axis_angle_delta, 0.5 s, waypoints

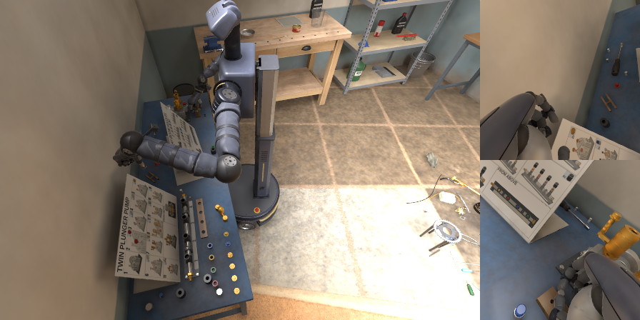R 354 -264 833, -9 19 -98, 73 69 7, 0, tips 18 36 105, 19 56 107, 7 44 64, -10 41 58, -22 41 52. L 419 460 1153, 0 0 -100, -88 48 0, 23, tips 17 -21 106, 16 -73 108, 6 -44 74, -10 -40 66, -21 -39 60. Base. Camera -46 1007 1860, 6 -63 -77, -100 -5 -4

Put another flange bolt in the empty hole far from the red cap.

right position: 0.0 0.0 1.3; rotation: 0.90 0.42 0.05 0.1; gripper: 0.0; thumb: 0.1 0.6 -0.3; index: 0.1 -0.6 -0.3; middle: 0.0 0.1 -0.2; ring: -0.1 0.3 -0.2; little: 0.0 0.0 0.0
left position: 0.0 0.0 0.0; gripper: 2.3; thumb: 0.0 0.0 0.0; index: 0.0 0.0 0.0; middle: 0.0 0.0 0.0; ring: 0.0 0.0 0.0; little: 0.0 0.0 0.0
base: 0.0 0.0 0.0
